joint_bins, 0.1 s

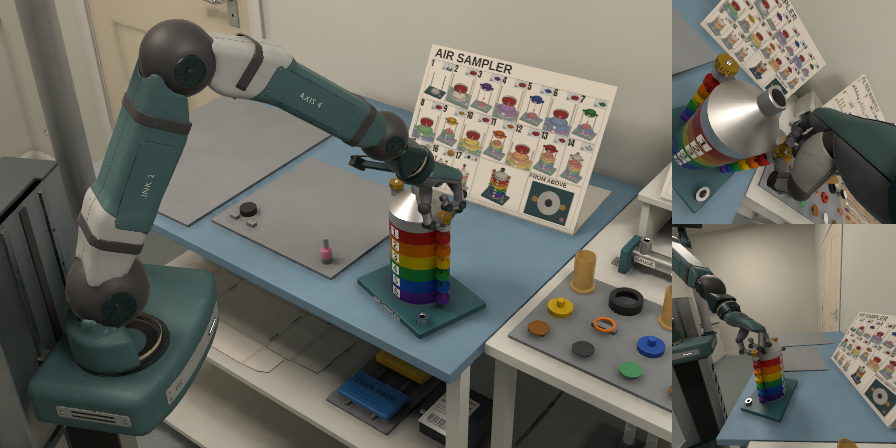R joints -41 20 110 11 -19, 480 375 202, 17 -11 -98, 56 83 0, 8, tips 18 30 106, 18 63 107, 6 44 67. Torso joints 670. Base. Camera 658 -908 1085, -23 80 -56, 97 24 -6

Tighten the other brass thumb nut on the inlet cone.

129 129 127 130 139 0 128 128 128 128 128 128 128 128 127 128 128 128 128
